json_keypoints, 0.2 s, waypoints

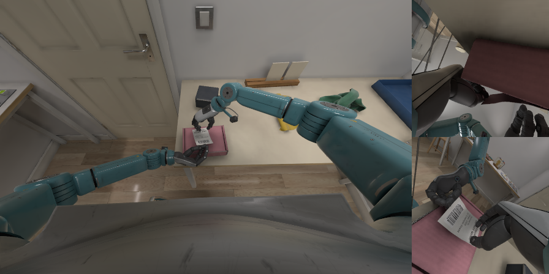R 474 -9 86, 0 0 -100, -4 100 0, 25, tips 15 27 124, 21 67 125, 4 67 125. L 376 -8 79, 58 -79 21, 63 59 50, 0, tips 11 -43 123, 21 -42 123, 4 -50 126. Base. Camera 110 -3 627, 50 -2 -86, -4 -100 0
{"right": {"points": [473.9, -8.8, 206.1, 474.9, -31.1, 86.0, 473.0, 14.0, 86.1], "thumb": [15.2, 26.6, 124.1], "index": [20.9, 66.7, 125.2], "middle": [4.0, 66.9, 125.5]}, "left": {"points": [306.2, 86.3, 53.9, 381.9, -2.4, 84.2, 369.3, -14.3, 74.1], "thumb": [11.1, -43.0, 122.9], "index": [20.9, -42.2, 122.7], "middle": [3.5, -49.9, 126.4]}, "base": [0.0, 0.0, 0.000]}

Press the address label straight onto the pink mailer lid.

{"right": {"points": [475.1, -3.8, 205.1, 476.2, -26.3, 85.0, 474.2, 19.2, 85.1], "thumb": [14.9, 26.4, 124.1], "index": [20.7, 66.5, 125.7], "middle": [3.9, 67.1, 125.5]}, "left": {"points": [310.0, 92.8, 53.9, 381.8, 0.9, 84.2, 368.7, -10.4, 74.1], "thumb": [15.3, -46.8, 122.6], "index": [20.6, -41.0, 122.0], "middle": [4.6, -44.8, 123.6]}, "base": [0.1, -0.2, 0.000]}
